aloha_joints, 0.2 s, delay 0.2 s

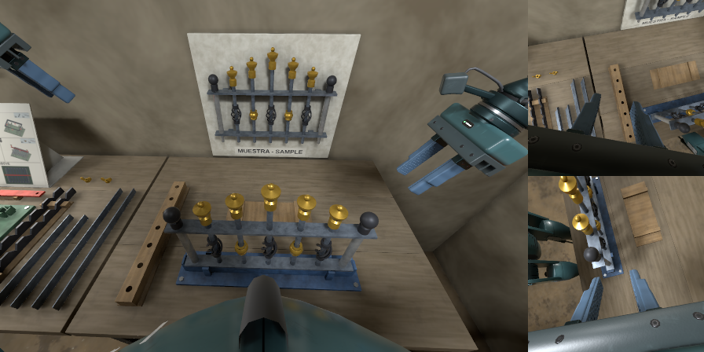R joints 100 78 -84 115 -61 85 -45, 377 -265 313, 2 46 -89, 100 -7 -2, 40. L joints 123 70 -94 93 -77 91 -1, 487 375 424, 39 -18 -90, -45 -89 -1, 44. Torso joints 434. Base. Head 0 43. Camera 112 0 567, 73 0 -69, 0 -100 0
[2.145, 1.218, -1.642, 1.621, -1.338, 1.580, -0.018, 0.40, 1.741, 1.356, -1.460, 2.011, -1.060, 1.482, -0.790, 0.37, 0.434, 0.000, 0.000, 0.000, -0.002, 0.755]

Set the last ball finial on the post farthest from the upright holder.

[2.145, 1.218, -1.642, 1.621, -1.338, 1.580, -0.018, 0.40, 1.793, 1.354, -1.422, 1.924, -1.131, 1.509, -0.548, 0.37, 0.434, 0.000, 0.000, 0.000, -0.001, 0.755]
